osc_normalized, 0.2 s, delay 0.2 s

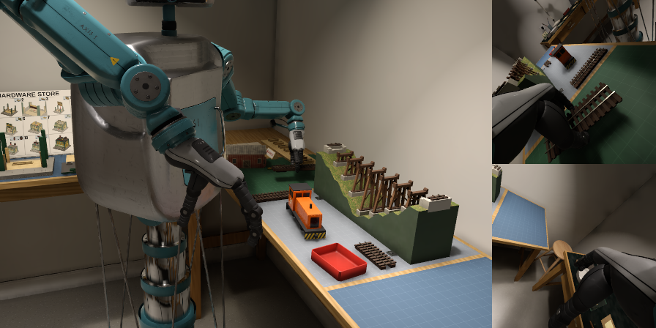R 372 -428 307, 0 0 -100, 100 0 0, 96, tips 15 -12 123, 21 106 124, 4 106 125. L 215 605 58, -1 5 -100, -52 86 5, 28, tips 15 -17 124, 15 -76 125, 6 -43 68. Base. Camera 625 -967 608, -34 88 -32, 93 37 2

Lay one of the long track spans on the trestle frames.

[0.000, 0.000, 0.000, 0.000, 0.000, 0.000, -1.00, 0.000, 0.000, 0.000, 0.000, 0.000, 0.000, 0.000, 0.000, 0.000, 0.070, -0.055, 0.280, -0.002, 0.012, 0.208, 0.73, 0.000, 0.000, 0.000, 0.000, 0.000, 0.000, 0.000, 0.000, -0.006, 0.000, 0.000, 0.000]
